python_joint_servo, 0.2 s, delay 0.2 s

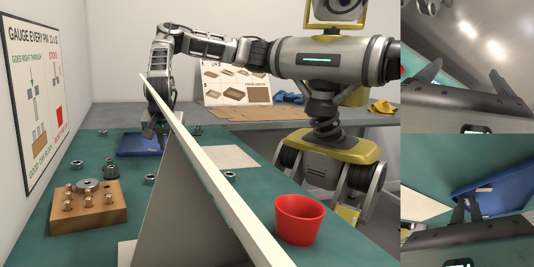R joints 106 45 -127 99 -78 93 8, 371 -307 823, -39 -32 -86, 64 -77 0, 15. L joints 38 106 -31 112 105 -92 13, 303 463 960, 0 0 -100, 0 100 0, 110. Torso joints 331. Base. Camera 882 324 1096, -69 -67 -28, -70 71 3
right.servo_j([1.844, 0.783, -2.222, 1.730, -1.355, 1.617, 0.140])
right.gripper.move(0.015)
left.servo_j([0.663, 1.852, -0.546, 1.961, 1.827, -1.610, 0.235])
left.gripper.move(0.110)
torso.move(0.331)
base.move(0.000, 0.000, 0.000)

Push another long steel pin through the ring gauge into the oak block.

right.servo_j([1.835, 0.778, -2.222, 1.727, -1.359, 1.609, 0.142])
right.gripper.move(0.000)
left.servo_j([0.663, 1.852, -0.547, 1.961, 1.827, -1.609, 0.235])
